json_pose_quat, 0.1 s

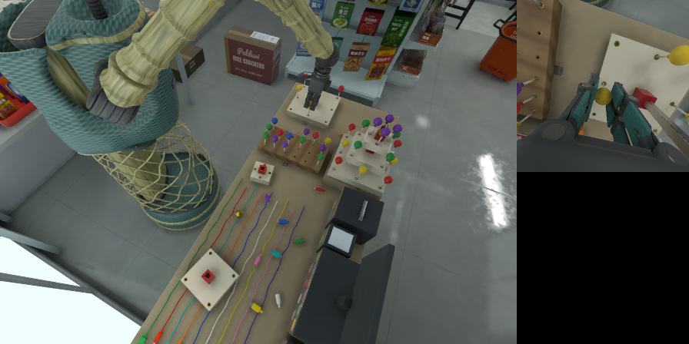R 780 -53 928, -5 -1 -100, 52 85 -4, 24. Base. Camera 456 -845 1704, 6 51 -86, 100 -9 2
{"arm": {"position": [0.780, -0.053, 0.928], "rotation": [0.024, -0.273, -0.962, 0.012], "gripper": 0.024}, "base": [0.000, 0.000, 0.000]}

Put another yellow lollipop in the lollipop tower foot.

{"arm": {"position": [0.778, -0.053, 0.924], "rotation": [0.024, -0.273, -0.962, 0.013], "gripper": 0.020}}
